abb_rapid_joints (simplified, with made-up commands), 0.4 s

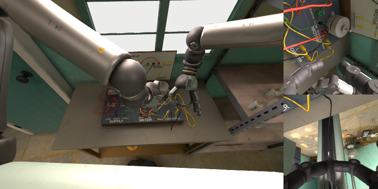R joints 115 29 -128 98 -72 59 -105, 404 -165 213, -64 18 -75, -26 -96 0, 6, tips 0 -13 128, 23 78 145, 0 10 130, -23 82 144. L joints 121 11 -107 137 -64 -29 17, 440 -56 253, 57 -35 -74, 73 -19 65, 23, tips 0 21 145, 23 -97 134, 0 -19 147, -23 -102 129. Torso joints 765. Base. Head 2 53. Camera 135 0 662, 59 2 -80, 3 -100 0
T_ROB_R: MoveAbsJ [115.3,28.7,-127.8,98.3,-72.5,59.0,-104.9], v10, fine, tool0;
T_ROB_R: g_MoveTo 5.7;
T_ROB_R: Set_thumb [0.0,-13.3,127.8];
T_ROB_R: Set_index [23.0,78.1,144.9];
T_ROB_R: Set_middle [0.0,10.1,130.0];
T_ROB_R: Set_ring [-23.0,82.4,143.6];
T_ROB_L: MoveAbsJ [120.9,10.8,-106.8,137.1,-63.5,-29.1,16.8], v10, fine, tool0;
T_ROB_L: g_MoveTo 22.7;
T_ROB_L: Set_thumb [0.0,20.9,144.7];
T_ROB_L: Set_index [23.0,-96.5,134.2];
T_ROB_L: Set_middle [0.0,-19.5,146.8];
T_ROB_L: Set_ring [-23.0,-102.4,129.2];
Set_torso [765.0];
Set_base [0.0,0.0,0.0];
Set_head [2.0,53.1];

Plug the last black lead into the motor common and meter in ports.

T_ROB_R: MoveAbsJ [115.3,28.8,-127.6,98.5,-72.4,58.9,-104.6], v10, fine, tool0;
T_ROB_R: g_MoveTo 0.0;
T_ROB_R: Set_thumb [0.0,0.9,120.5];
T_ROB_R: Set_index [23.0,78.0,145.0];
T_ROB_R: Set_middle [0.0,-15.9,108.0];
T_ROB_R: Set_ring [-23.0,82.2,143.7];
T_ROB_L: MoveAbsJ [121.1,12.3,-105.6,135.5,-63.2,-22.1,14.7], v20, fine, tool0;
T_ROB_L: g_MoveTo 22.5;
T_ROB_L: Set_thumb [0.0,20.6,144.7];
T_ROB_L: Set_index [23.0,-128.7,89.6];
T_ROB_L: Set_middle [0.0,-19.7,147.2];
T_ROB_L: Set_ring [-23.0,-102.6,129.0];
